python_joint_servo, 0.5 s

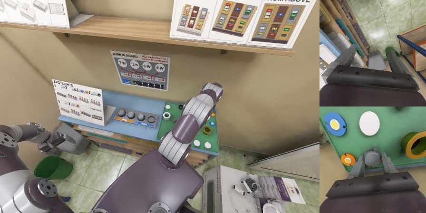R joints 81 57 31 46 0 45 -28, 142 -691 29, 0 1 -100, 80 60 0, 49. L joints 5 52 1 86 0 41 -5, 536 228 130, 0 0 -100, 0 100 0, 94. Torso joints 744. Base. Head -42 53. Camera -3 -52 812, 45 -41 -80, -67 -74 0
right.servo_j([1.411, 1.001, 0.548, 0.810, 0.003, 0.786, -0.488])
right.gripper.move(0.049)
left.servo_j([0.085, 0.901, 0.021, 1.498, -0.001, 0.723, -0.085])
left.gripper.move(0.094)
torso.move(0.744)
base.move(0.000, 0.000, 0.000)
head.move(-0.738, 0.921)

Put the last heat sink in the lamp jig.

right.servo_j([1.398, 0.889, 0.580, 0.887, 0.002, 0.789, -0.435])
right.gripper.move(0.041)
left.servo_j([0.086, 0.901, 0.021, 1.497, 0.000, 0.723, -0.086])
head.move(-0.735, 0.920)
